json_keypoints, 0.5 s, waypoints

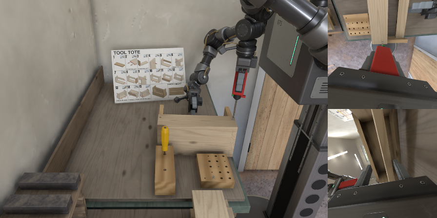R 393 -170 112, 9 99 -9, -1 -9 -100, 62. L 258 -14 326, 1 1 -100, -33 -94 -1, 42. Base. Camera 585 860 741, -4 -86 -51, -100 4 1
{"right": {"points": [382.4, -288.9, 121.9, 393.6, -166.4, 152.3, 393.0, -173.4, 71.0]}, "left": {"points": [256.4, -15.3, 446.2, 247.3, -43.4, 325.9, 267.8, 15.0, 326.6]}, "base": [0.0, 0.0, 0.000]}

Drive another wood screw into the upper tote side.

{"right": {"points": [383.5, -289.2, 121.3, 394.7, -166.7, 151.7, 394.0, -173.7, 70.4]}, "left": {"points": [257.1, -14.3, 435.8, 249.0, -38.9, 315.7, 266.7, 10.3, 315.8]}}
